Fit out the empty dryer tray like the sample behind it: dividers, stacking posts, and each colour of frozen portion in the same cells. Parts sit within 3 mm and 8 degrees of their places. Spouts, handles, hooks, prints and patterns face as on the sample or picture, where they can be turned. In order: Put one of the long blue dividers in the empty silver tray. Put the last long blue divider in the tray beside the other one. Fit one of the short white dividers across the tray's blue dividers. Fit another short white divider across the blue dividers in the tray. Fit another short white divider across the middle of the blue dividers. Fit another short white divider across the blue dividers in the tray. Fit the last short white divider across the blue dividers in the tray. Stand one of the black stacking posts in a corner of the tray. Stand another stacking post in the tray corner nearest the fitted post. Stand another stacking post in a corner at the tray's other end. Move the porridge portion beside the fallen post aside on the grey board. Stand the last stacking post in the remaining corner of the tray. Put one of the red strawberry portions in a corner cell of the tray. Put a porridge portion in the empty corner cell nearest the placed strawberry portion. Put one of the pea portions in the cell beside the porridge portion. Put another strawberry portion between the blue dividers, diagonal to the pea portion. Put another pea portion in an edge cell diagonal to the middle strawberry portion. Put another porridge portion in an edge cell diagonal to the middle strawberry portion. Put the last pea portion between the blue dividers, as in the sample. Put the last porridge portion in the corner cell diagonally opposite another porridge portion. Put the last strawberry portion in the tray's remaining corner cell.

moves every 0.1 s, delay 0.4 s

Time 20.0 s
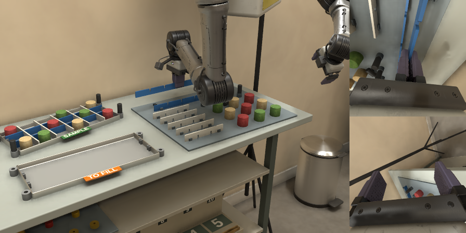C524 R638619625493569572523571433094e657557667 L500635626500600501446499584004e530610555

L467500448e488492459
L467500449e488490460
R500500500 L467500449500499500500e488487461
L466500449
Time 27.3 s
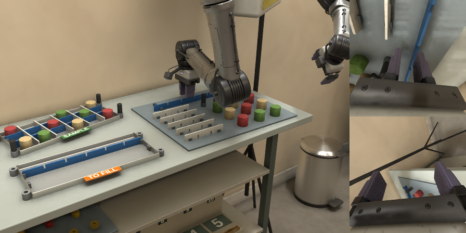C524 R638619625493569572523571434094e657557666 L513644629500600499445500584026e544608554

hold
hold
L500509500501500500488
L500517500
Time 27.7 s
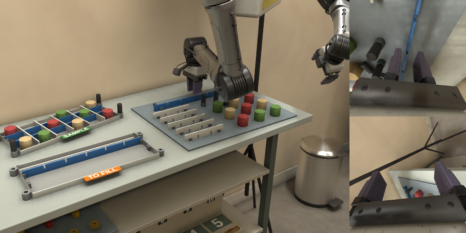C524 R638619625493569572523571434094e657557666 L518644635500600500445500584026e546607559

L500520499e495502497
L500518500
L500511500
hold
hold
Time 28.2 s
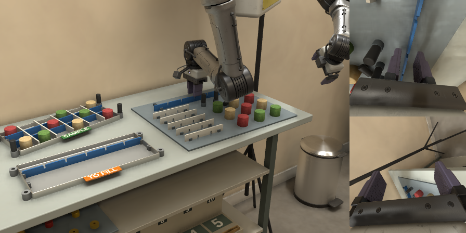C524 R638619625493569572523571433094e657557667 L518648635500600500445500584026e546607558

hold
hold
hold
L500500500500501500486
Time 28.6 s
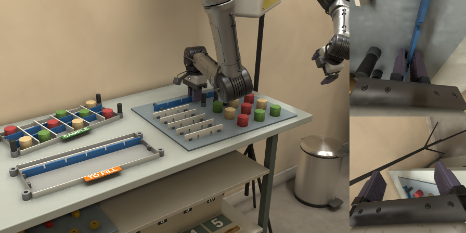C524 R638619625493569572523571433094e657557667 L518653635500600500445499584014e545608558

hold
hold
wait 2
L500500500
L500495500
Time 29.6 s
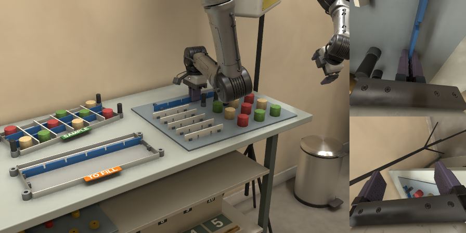C524 R638619625493569572523571433094e657557667 L518652635500600500446499584004e545608558

L475475460e490503474
L470486451e486504465
L467493448499499500500e486502461
L468497448e486499460
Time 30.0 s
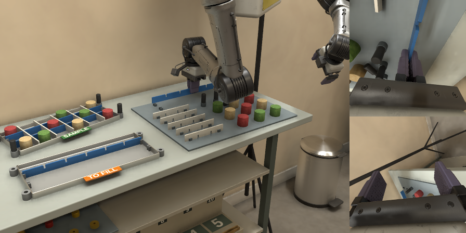C524 R638619626493569572523571434094e657557667 L516641632500600501446499584004e545607557

L468500448e486496459
L467501447
L467500448
L467500449
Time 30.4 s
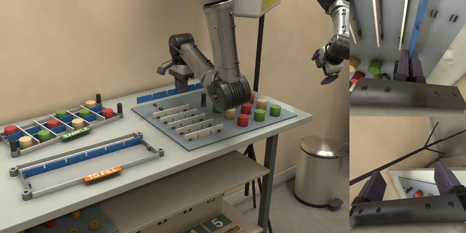C524 R638619625493569572523571433094e657557667 L502635611500600501445500584004e541609543

L468501448e487488460
L468500448e486486460
L468500448
L468500448
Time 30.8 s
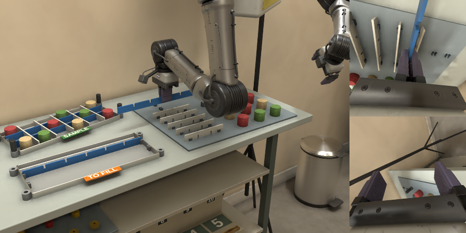C524 R638619625493569572523571433094e657557667 L488635588500600500445500584004e535606525

L468500448
L467500449
L467500449
L468500448
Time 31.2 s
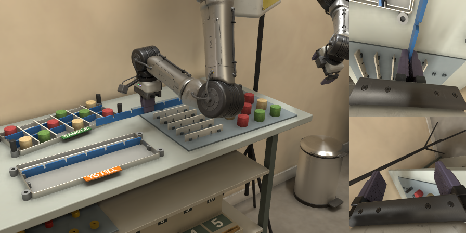C524 R638619625493569572523571433094e657557667 L474635565500600500445500584004e529600508

L468500448
L468502448
L468506449
L471513453
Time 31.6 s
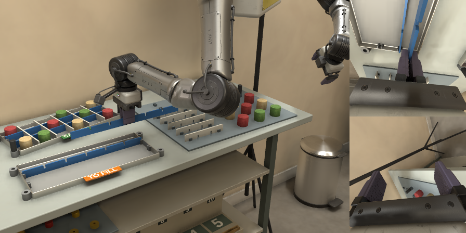C524 R638619625493569572523571433094e657557667 L459635543500600500445500584004e525593495

L475521459
L482525471
L491523486
L497517496
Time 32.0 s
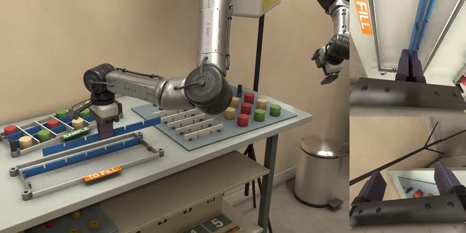C524 R638619625493569572523571433094e657557667 L443638518500600501445500584004e518585485

hold
hold
L500500501
hold
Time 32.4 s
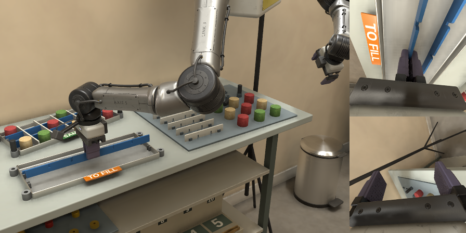C524 R638619625493569572523571433094e657557667 L438648510500600500445500584004e515585486

hold
hold
L500502500
L501504500
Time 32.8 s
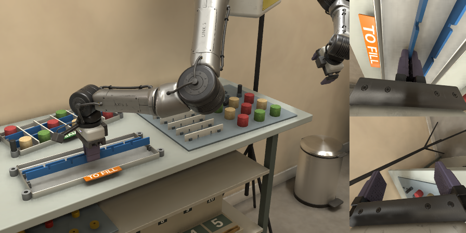C524 R638619625493569572523571433094e657557667 L438648510500600500445500584004e515586486

L501505500
L500505500
L500505500
L500506500
L500506499
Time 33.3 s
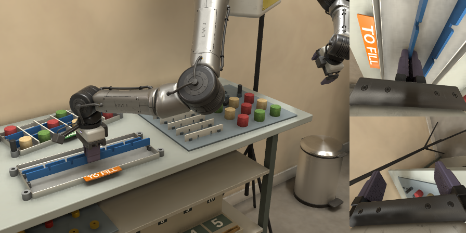C524 R638619625493569572523571433094e657557667 L438649510500600500445500584004e515586487

L500505500
L500505500
L500505500
hold
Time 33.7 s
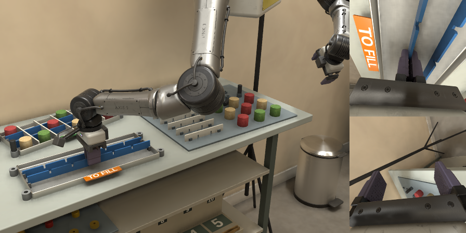C524 R638619625493569572523571433094e657557667 L438651510500600500445500584004e515587487

hold
L500500500500500500522
hold
hold
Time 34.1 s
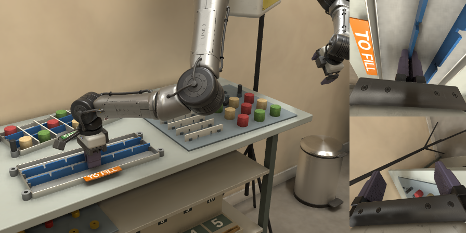C524 R638619625493569572523571433094e657557667 L438654510500600500445500584004e515587488

hold
hold
hold
L500499500
L500492500
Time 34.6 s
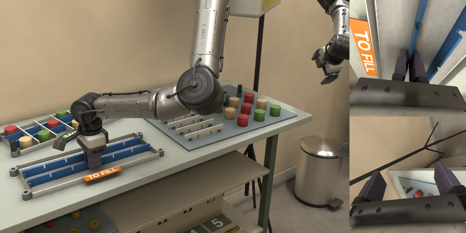C524 R638619625493569572523571433094e657557667 L438654510500600500445500584020e515587488

L502483502
L510479515e506495494
L519481532
L526488545
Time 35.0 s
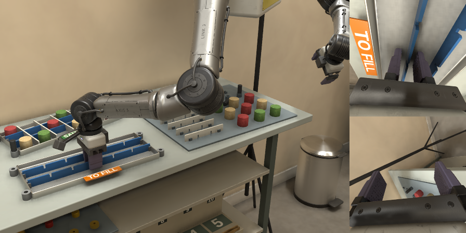C524 R638619625493569572523571433094e657557667 L438653510500600500445500584026e515587488

L530494551
L532498554
L532500554
L532500554
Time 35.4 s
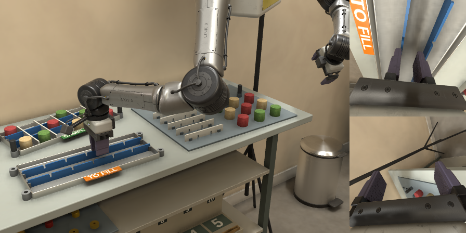C524 R638619625493569572523571433094e657557666 L444645519500600500445500584026e517586487

L532500554
L532500554
L532500554
L532500554
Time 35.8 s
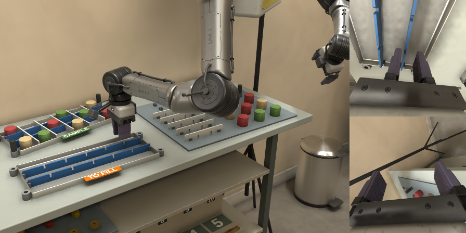C524 R638619625493569572523571434094e657557667 L460644545500600500445500584026e526594497

L532500554e510514533
L532501553
L531500552
L530500550
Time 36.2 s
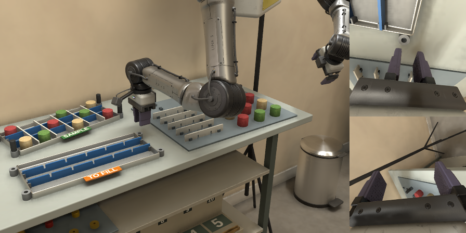C524 R638619625493569572523571434094e657557667 L472644566500600500445500584026e530600507

L527500546
L520500534
L513500522e503502515
L507500510
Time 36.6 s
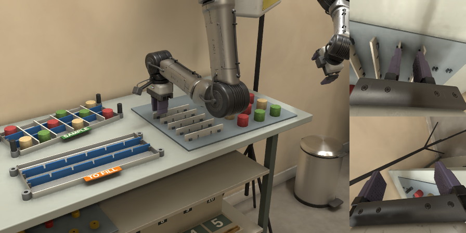C524 R638619625493569572523571434094e657557667 L486644589500600500445500584026e536606523

hold
hold
hold
hold
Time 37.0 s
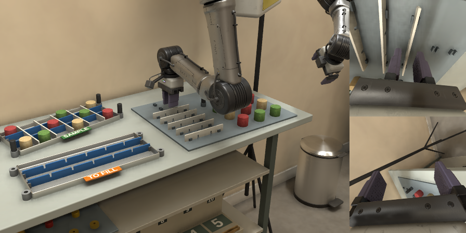C524 R638619625493569572523571433094e657557667 L495644602500600500445500584026e539608534

L500509500500500500488
L500517501
L500520500
L500518500500501500500
L500511500
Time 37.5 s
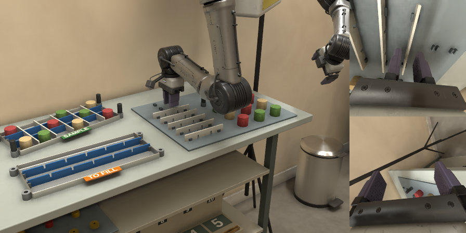C524 R638619625493569572523571433094e657557667 L495645602500600500445500584026e540608534

hold
L500500500
hold
hold
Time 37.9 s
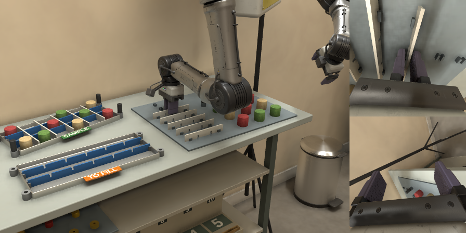C524 R638619625493569572523571433094e657557667 L495653602500600500446500584014e540608534

hold
L500500500500500500486
hold
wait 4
L500496500
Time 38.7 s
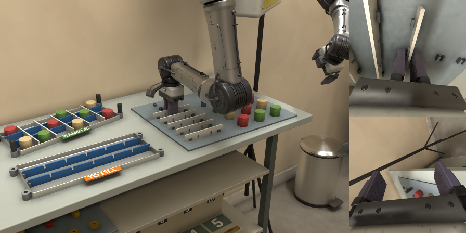C524 R638619625493569572523571433094e657557667 L495653602500600500446500584010e540608534

L500488500
L498478497
L493469491500502500500
L483472479500505500500e484500484
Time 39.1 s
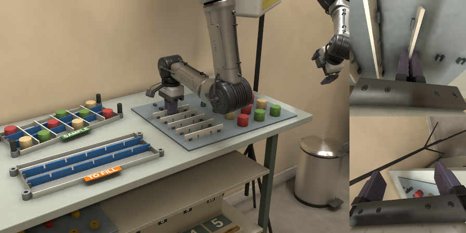C524 R638619625493569572523571433094e657557667 L495653602500600500446500584003e540608534

L471484465500510500500e474498470
L463494456500514500500e469494461
L461498453500517500500
L461499453500519500500
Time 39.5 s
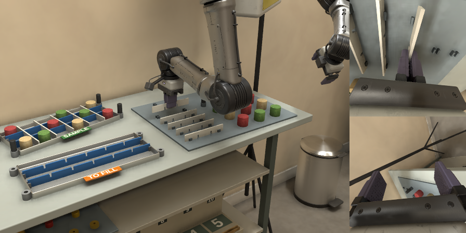C524 R638619626493569572523571434094e657557667 L493644601500600500447500585003e539608533

L462500453499521500500
L462500453499522500500
L462500453500523500500
L461500453500524500500
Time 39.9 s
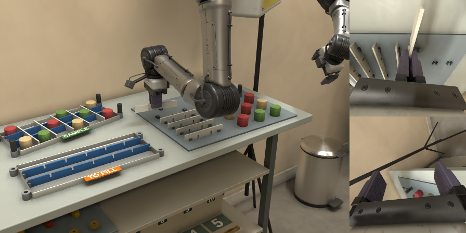C524 R638619625493569572523571433094e657557667 L479639584500600501465500594003e527605518

L461500453500524501500
L462500454500524501500
L463500454500525500500
L462500453500525500500
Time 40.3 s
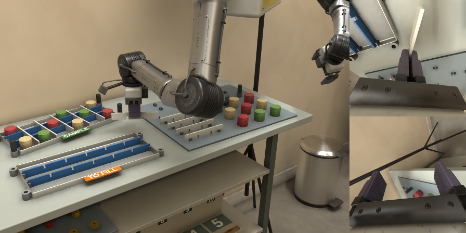C524 R638619625493569572523571433094e657557667 L462639563500600500497500600003e513595499

L462500453500524500500
L462500453500523500500
L462499454500522500500
L462500454500520500500
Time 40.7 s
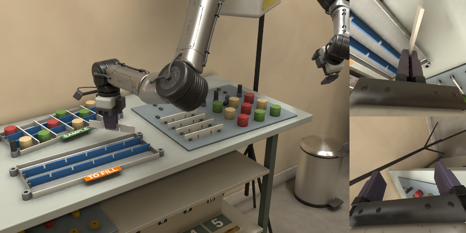C524 R638619625493569572523571433094e657557667 L445639543500600500534500594003e501581485

L462502453500519501500
L464505456500517501500
L467510460499514500500
L475514469499509500500
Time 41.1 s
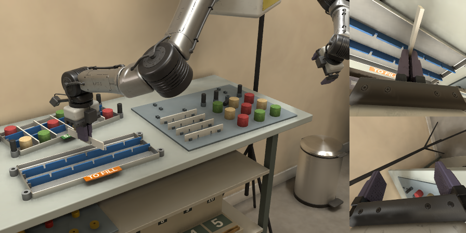C524 R638619625493569572523571433094e657557667 L428639522500600500564499577003e492569478

L486516482
L495513493499502500500
L499507499
hold
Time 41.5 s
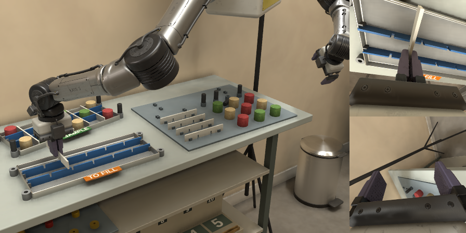C524 R638619625493569572523571433094e657557667 L412641503500600501581499558003e484565479

hold
hold
L500501501
L499503502
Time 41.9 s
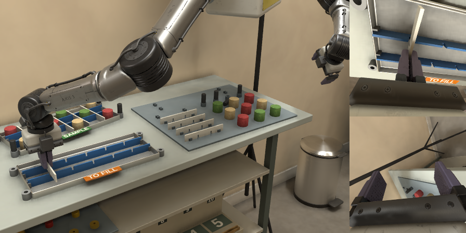C524 R638619626493569572523571433094e657557667 L408646498500600500584500555003e481568483

L498504503500499500500
L499505502
L500505500
L500505499
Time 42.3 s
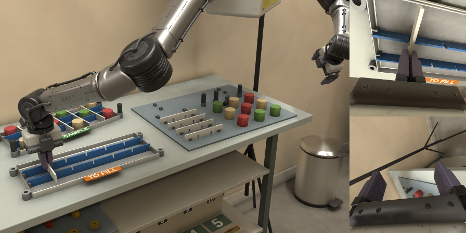C524 R638619625493569572523571433094e657557667 L408647498500600500584500555003e481568483

L500506500
L500507500500500500500
L500500500500500500500
hold
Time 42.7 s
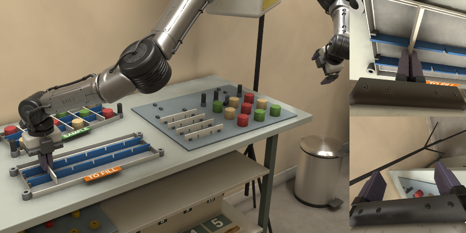C524 R638619625493569572523571433094e657557667 L407649499500600500583500555003e481570485

L500499500
hold
hold
hold
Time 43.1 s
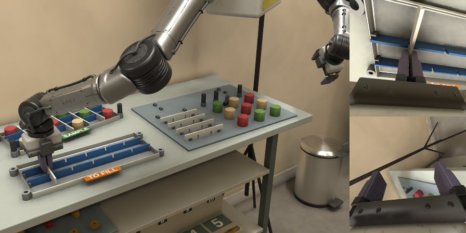C524 R638619625493569572523571433094e657557667 L407649499499600501583500555003e481570485

L501499500499500500500
L501497499
hold
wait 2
L500501500
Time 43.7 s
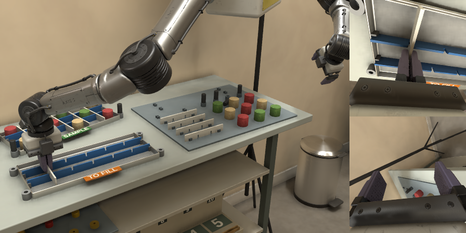C524 R638619625493569572523571433094e657557667 L407649499500600500583500555003e481570484

L500503500
L500505500
L500505500
L500505500
L500505500
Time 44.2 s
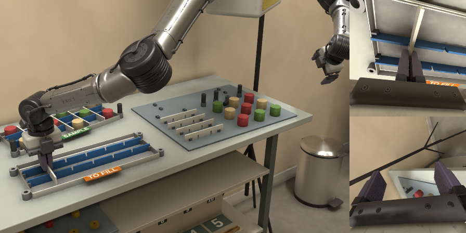C524 R638619625493569572523571433094e657557667 L407649498500600500583500555003e481570484

L500505501
L500504500
L500504500
L500505500
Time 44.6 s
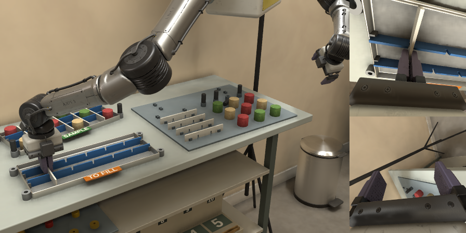C524 R638619625493569572523571433094e657557667 L407651498500600500583500555003e481571485

hold
L501500500501500500500
L501499500
hold
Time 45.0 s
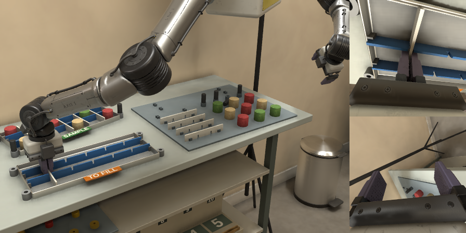C524 R638619625493569572523571433094e657557667 L407652498500600500583500555003e481572486

hold
hold
hold
hold
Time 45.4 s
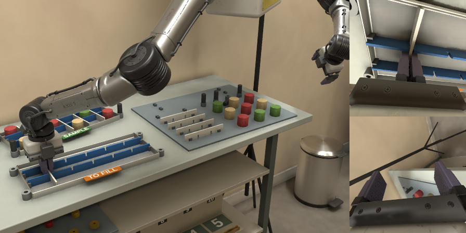C524 R638619625493569572523571433094e657557667 L408652498500600500583500555003e480572486

L500503500
L500504500
L500504501501501501500
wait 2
L500500500500500500500
hold
